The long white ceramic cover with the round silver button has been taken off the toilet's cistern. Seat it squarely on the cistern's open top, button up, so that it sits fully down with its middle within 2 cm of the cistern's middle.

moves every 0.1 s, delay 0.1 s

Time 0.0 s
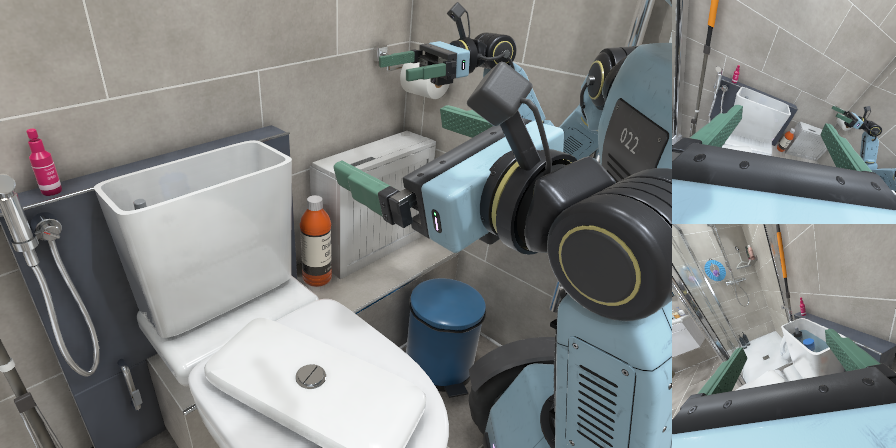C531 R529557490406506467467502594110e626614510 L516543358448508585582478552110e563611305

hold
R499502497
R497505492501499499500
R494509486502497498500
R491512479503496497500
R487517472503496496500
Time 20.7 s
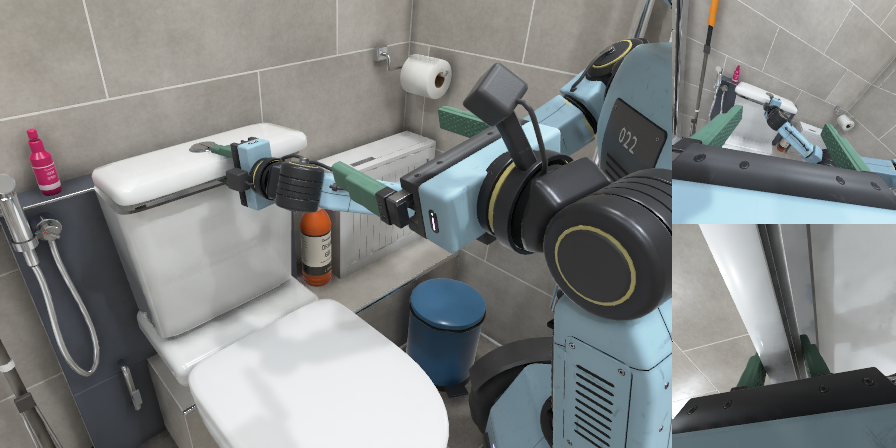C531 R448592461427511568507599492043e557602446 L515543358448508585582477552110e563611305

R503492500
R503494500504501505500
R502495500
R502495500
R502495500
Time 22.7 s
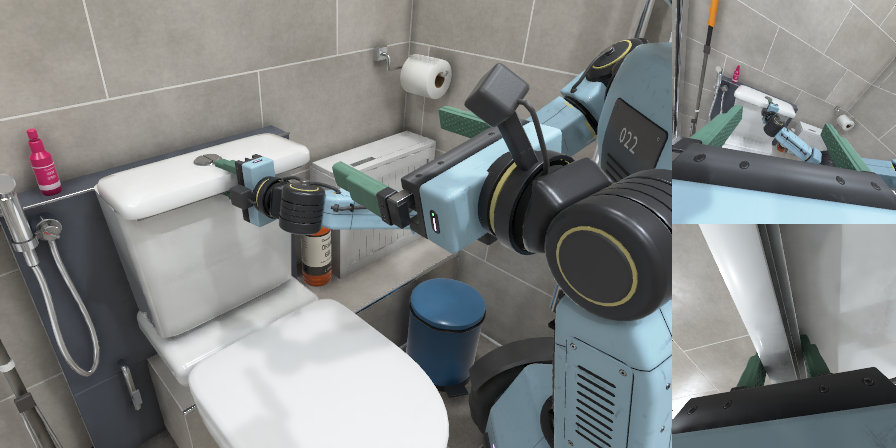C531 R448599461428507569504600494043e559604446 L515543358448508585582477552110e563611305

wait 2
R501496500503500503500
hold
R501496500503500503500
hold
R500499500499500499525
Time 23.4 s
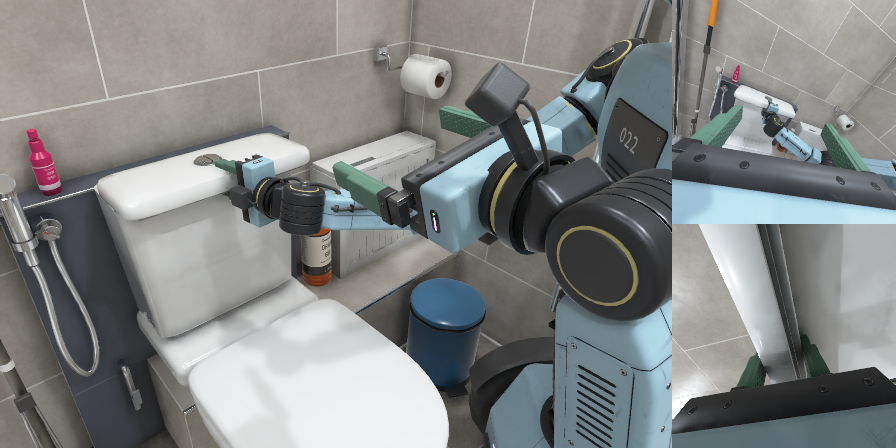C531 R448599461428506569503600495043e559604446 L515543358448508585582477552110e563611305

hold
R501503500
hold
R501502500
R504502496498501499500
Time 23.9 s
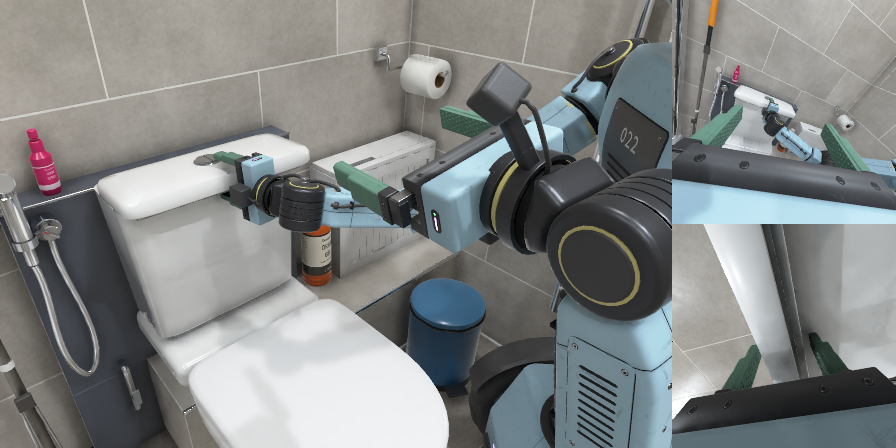C531 R448598461428507569504600494068e559604446 L516543358448508585582478552110e563611305

R507501492498501498500
R512499484499501498500
R516498478
R517494476500501499500
R516487478500502499500
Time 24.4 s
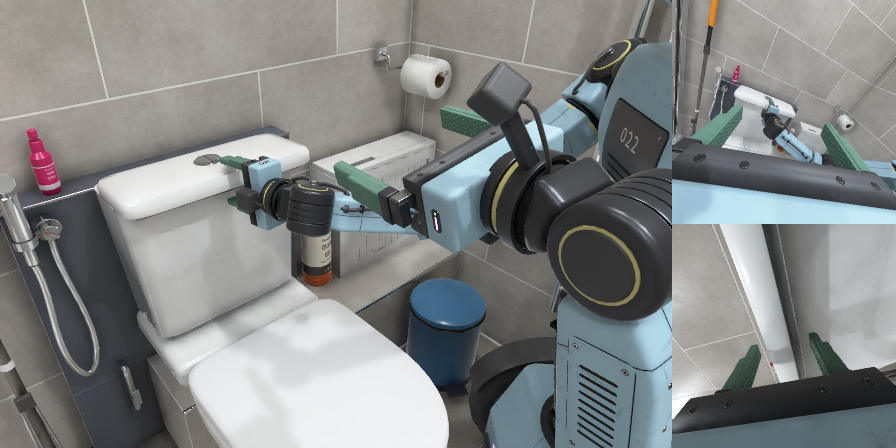C531 R454598454429510570506599492068e561606442 L516543358448508585582478552110e563611305

R509479488e496495499
R500473498e490491507
R494479508e490490506
R491490511
R490498513
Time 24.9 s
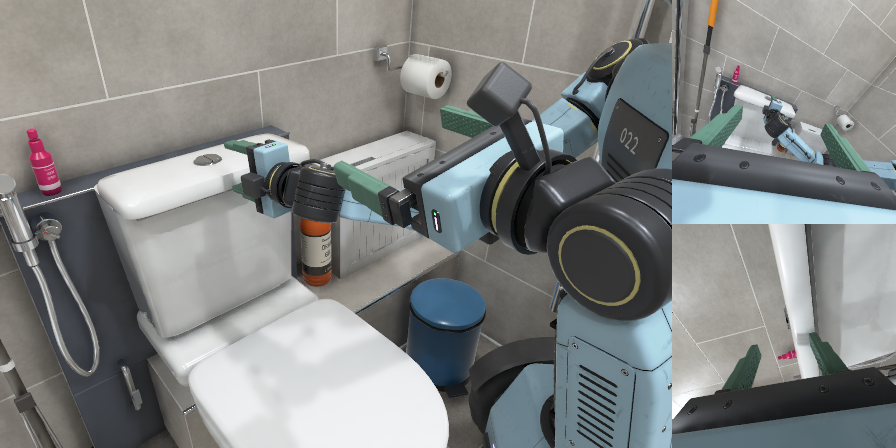C531 R457587449430511571507599492068e560604441 L516543358448508585582478552110e563611305

R490500512
R489501512
R487501517
R486501519
R487501519
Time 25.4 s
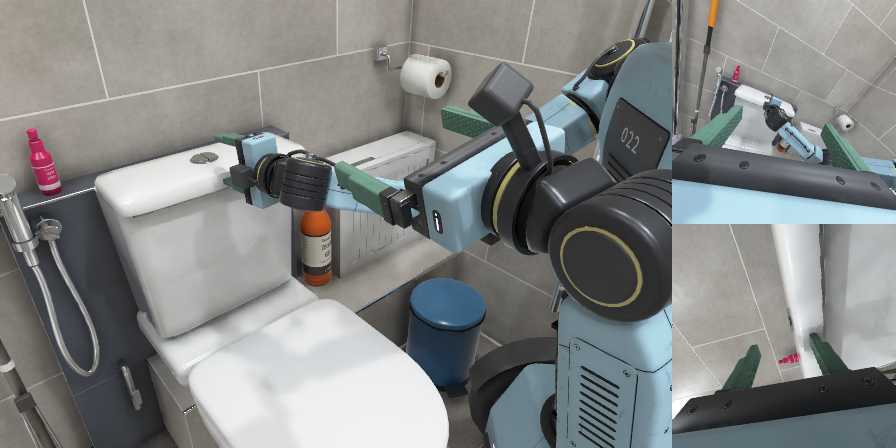C531 R451587455430512571508599491068e557600444 L516543358448508585582478552110e563611305

R489501518
R490501518
R492501515
R493501513
R494501510
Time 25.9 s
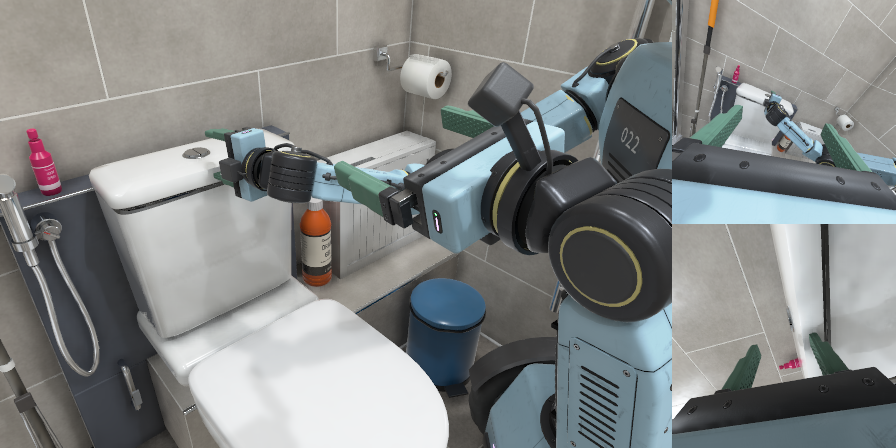C531 R446587461430512570508599491068e554597446 L516543358448508585582478552110e563611305

R495501508
R495501507
R494498507
R495500506
R494501506
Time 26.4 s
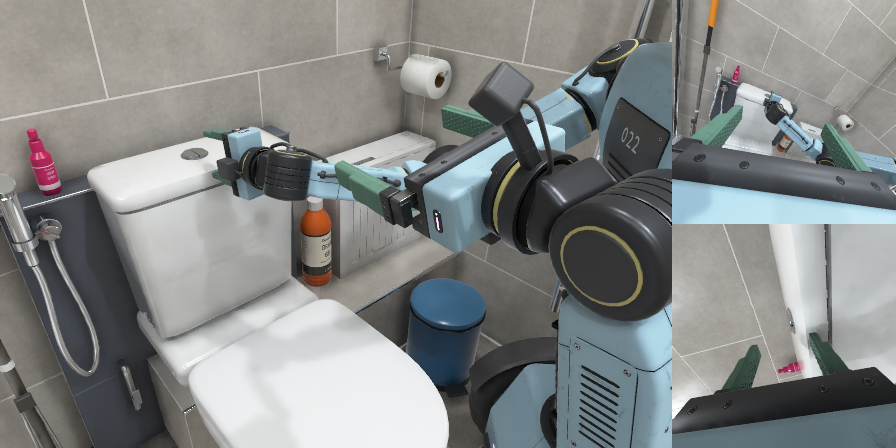C531 R445588463431513571509599491068e553596447 L516543358448508585582478552110e563611305

R494501507
hold
hold
R499500502501498501504
R505498496499497499510
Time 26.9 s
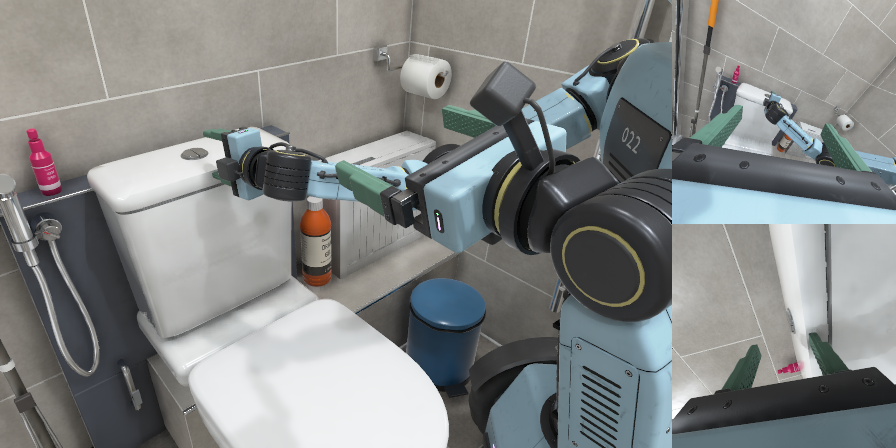C531 R445588463431513571509599491069e553595447 L516543358448508585582478552110e563611305

R514496487497497498500
R521493480496496496508
R525491481494494494500
R527489484492494492507
R527487486491494491500
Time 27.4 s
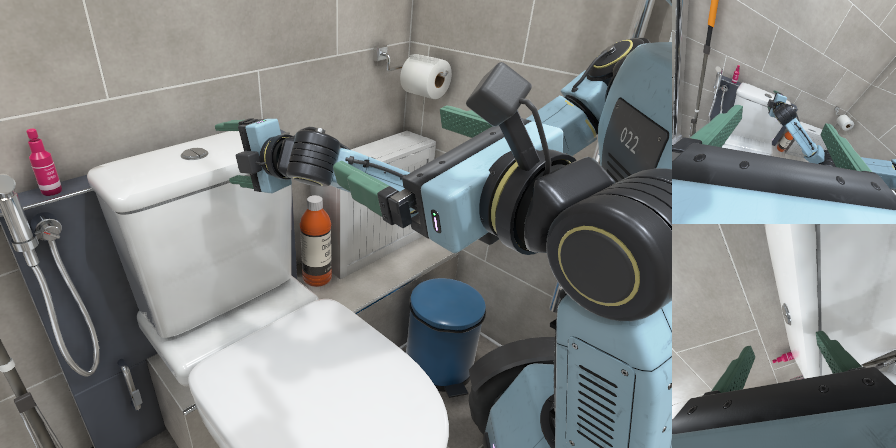C531 R455585456426525563518597484092e558603445 L516543358448508585582478552110e563611305

R525487489491494491504e503504497
R523489491492494492500e501502500
R519490493494495493503
R515492493495496495500
R511494495496498496500
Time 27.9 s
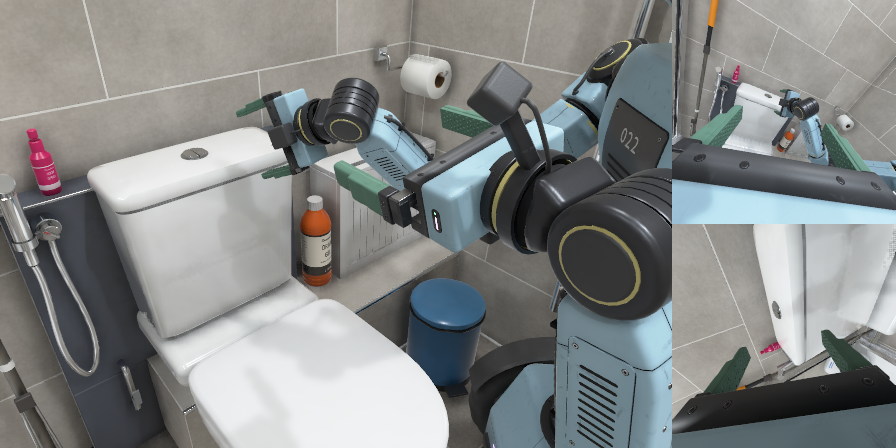C531 R467579450425544550535590473100e560605443 L516543358448508585582478552110e563611305

R505498498498499498500
R501499500
hold
hold
hold
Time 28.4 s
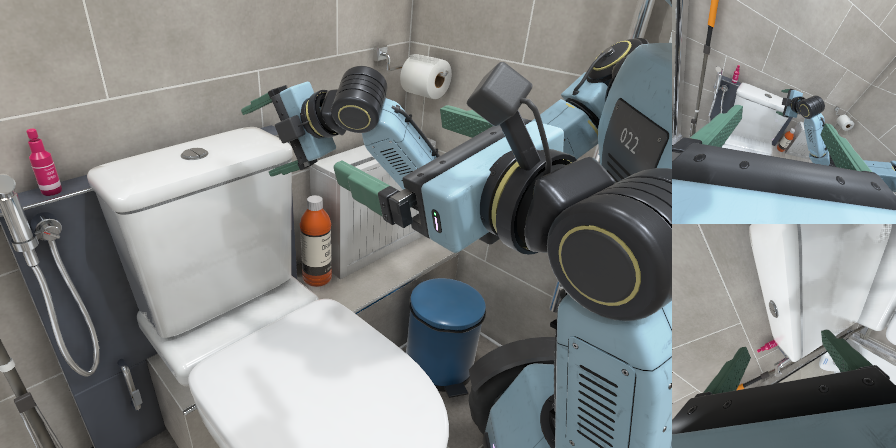C531 R469578450425547548537588472100e560605442 L516543358448508585582478552110e563611305

hold
hold
hold
hold
hold
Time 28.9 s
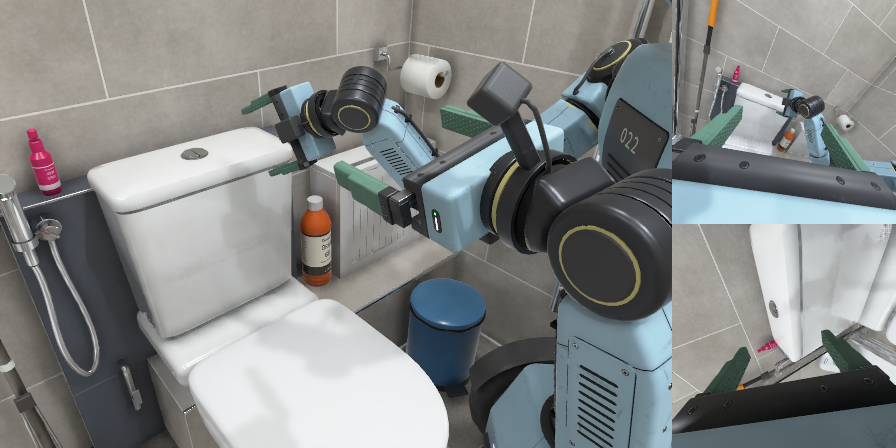C531 R469578450425547548537588472100e560605442 L516543358448508585582478552110e563611305

done
